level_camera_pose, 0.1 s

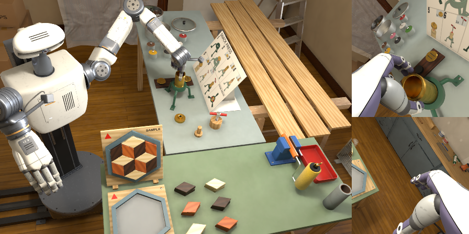R -289 750 435, 0 100 0, 68 0 -73, 96, tips 15 -12 123, 21 106 124, 4 106 125, -13 107 122, -28 104 102. L 122 1045 1247, 1 100 0, 0 0 -100, 64, tips 15 -7 124, 23 -87 126, 6 -87 126, -10 -40 66, -21 -39 59. Base. Camera 2032, 7 75 66, 100 -9 0
R428688359500600500568500427096t500500500i500500500m500500500r500500500l500500500 L531761562501600500500500400064t500500500i500500500m500500500r500500500l500500500 B500500500

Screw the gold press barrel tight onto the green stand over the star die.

R428688358500600500568500427096 L530762561500600500548500412065
